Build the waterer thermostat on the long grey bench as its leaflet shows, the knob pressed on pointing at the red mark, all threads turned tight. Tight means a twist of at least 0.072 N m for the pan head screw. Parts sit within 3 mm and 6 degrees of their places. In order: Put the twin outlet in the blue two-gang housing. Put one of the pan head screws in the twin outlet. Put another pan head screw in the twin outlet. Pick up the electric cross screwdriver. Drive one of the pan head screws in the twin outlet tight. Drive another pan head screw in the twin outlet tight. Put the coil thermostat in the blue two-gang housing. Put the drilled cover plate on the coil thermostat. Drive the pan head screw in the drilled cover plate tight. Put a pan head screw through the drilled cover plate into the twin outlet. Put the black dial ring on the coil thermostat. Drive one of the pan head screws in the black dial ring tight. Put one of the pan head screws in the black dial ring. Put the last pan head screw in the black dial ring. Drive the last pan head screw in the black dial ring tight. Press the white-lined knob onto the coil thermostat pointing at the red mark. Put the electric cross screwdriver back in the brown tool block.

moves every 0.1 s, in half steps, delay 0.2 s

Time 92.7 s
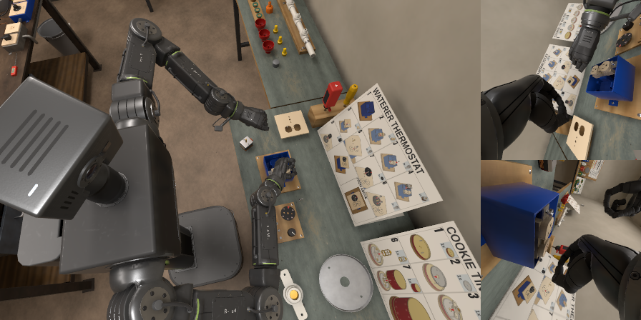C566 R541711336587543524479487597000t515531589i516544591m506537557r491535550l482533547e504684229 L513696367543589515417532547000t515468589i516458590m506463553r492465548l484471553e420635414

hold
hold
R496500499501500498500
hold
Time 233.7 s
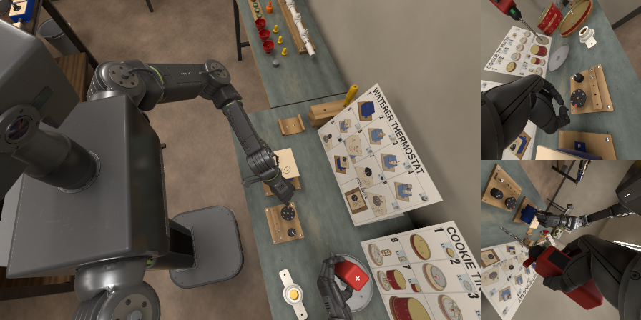C566 R556668252566526570427500568036t519510604i517559606m502557606r490555602l476583588e487625170 L527714308509599508434500575000t515470590i516454592m505462552r492465549l483466546e472649385

L505494571e488462538
L505496571
L505498571
L505498569
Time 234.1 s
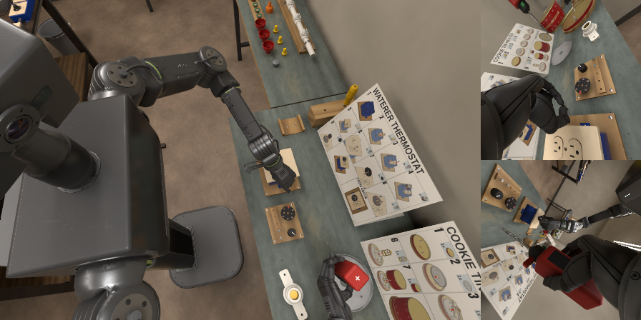C566 R556668252566526570427500569036t519510604i517559606m502557606r490555602l476583588e487625170 L528711320509599508434500575000t515470590i516454592m505462552r492465549l483466546e469643392

L506500567
L503502562
L502506545
L500512525
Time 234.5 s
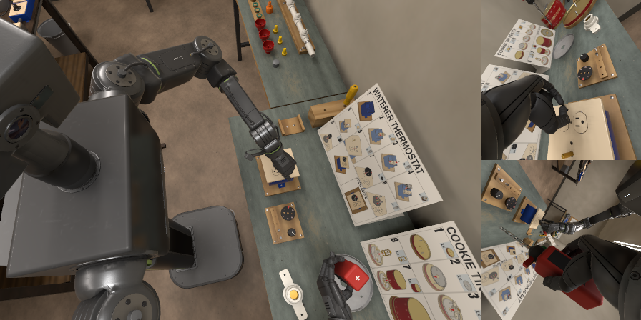C566 R556668252566526570427500569036t519510604i517559606m502557606r490555602l476583588e487625170 L529711331509599508434500575000t515470590i516454592m505462552r492465549l483466546e466639397

L498512512
L497510503
hold
hold
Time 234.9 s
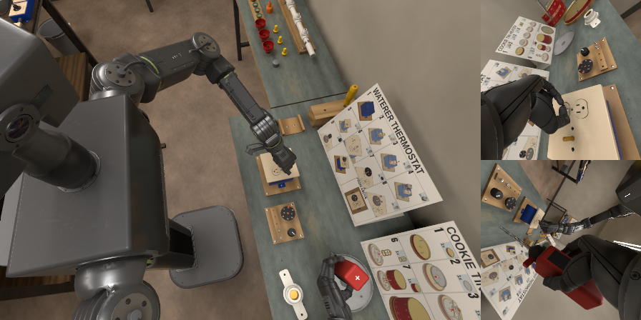C566 R556668252566526570427500569036t519510604i517559606m502557606r490555602l476583588e487625170 L530713335509599508434500575000t515470590i516454592m505462552r492465549l483466546e465637399

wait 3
L494504498
L493508496
L493510496
L494510498
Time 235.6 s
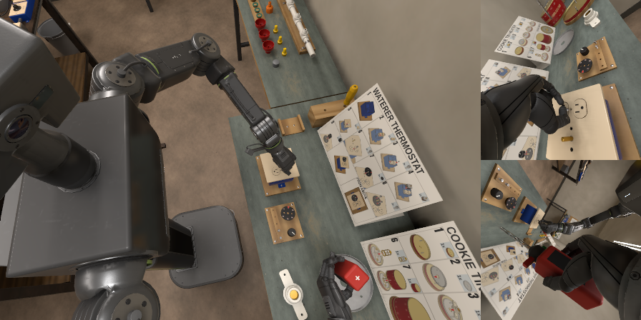C566 R556668252566526570427500569036t519510604i517559606m502557606r490555602l476583588e487625170 L530714335509599508434500575000t515470590i516454592m505462552r492465549l483466546e465638398

hold
hold
hold
hold
